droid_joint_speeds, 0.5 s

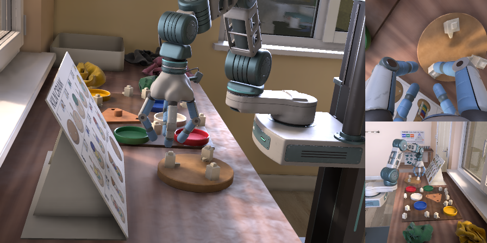R joints -1 -49 24 91 0 65 -38, 494 320 94, 1 0 -100, 4 100 0, 50, tips 0 -34 157, 33 0 157, 0 35 157, -34 0 157. Torso joints 465. Camera 650 1476 509, -15 -94 -31, -99 13 9

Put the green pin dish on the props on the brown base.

[0.48, -0.08, -0.11, 0.15, 0.02, -0.03, -0.71, 0.68, 0.000, 0.005, 0.001, 0.000, 0.000, 0.000, 0.000, 0.000, 0.000, 0.000, 0.000, 0.000, -0.001]
